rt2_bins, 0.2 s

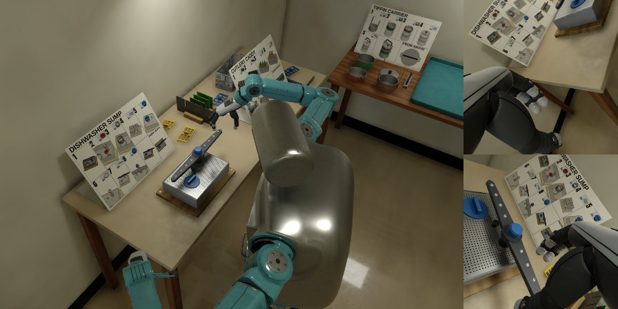R 361 -432 216, 0 0 -100, 96 29 0, 70, tips 15 4 124, 24 89 125, 6 89 126. L 418 239 168, 0 0 -100, -64 77 0, 42, tips 15 -19 125, 24 -76 125, 6 -75 125. Base. Camera 62 694 1241, 16 -68 -71, -96 -26 4

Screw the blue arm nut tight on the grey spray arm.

1 128 128 128 128 128 128 70 128 128 128 128 128 128 128 128 128 128 128 128 128 128 128 143 128 128 128 128 128 128 128 128 128 128 128 128
